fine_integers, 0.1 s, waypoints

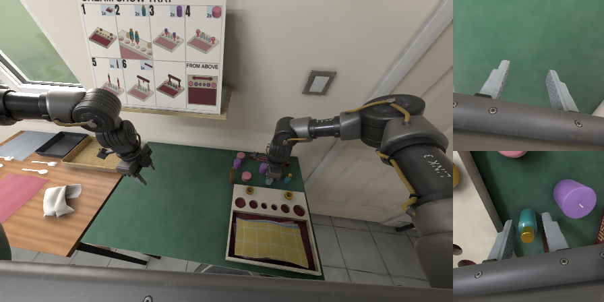R 517 -178 819, 0 0 -100, 99 -11 0, 40. L 425 322 952, 0 0 -100, 99 -10 0, 55. Base. Head 3 49. Camera 128 4 1443, 66 3 -75, 5 -100 0
51662,-17779,81932,-23351,-21004,76,4000,42460,32161,95171,-23304,-21032,-10,5515,0,0,0,500,8488

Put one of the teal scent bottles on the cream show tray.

51613,-17764,81088,-23344,-21026,62,4000,42457,32170,95164,-23305,-21032,-6,5515,6,0,-7,564,8397
